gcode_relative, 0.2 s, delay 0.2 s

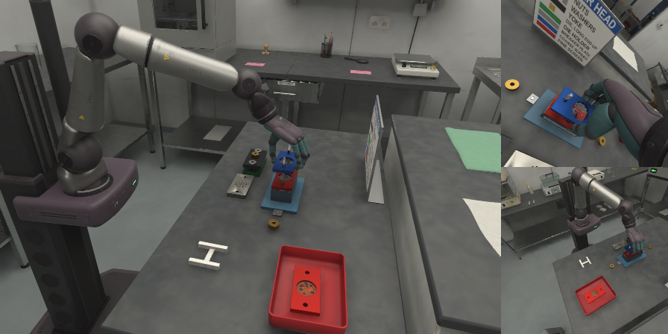R 637 48 115, -1 0 -100, 100 -7 -1, 50, tips 15 13 125, 21 78 126, 4 78 125, -13 77 122, -28 88 110. Base. Camera 647 -813 573, -11 87 -49, 99 13 1

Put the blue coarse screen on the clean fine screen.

G91 G1 X0.2 Y0.4 Z-10.9 A0.0 B0.0 C0.0 S35.5
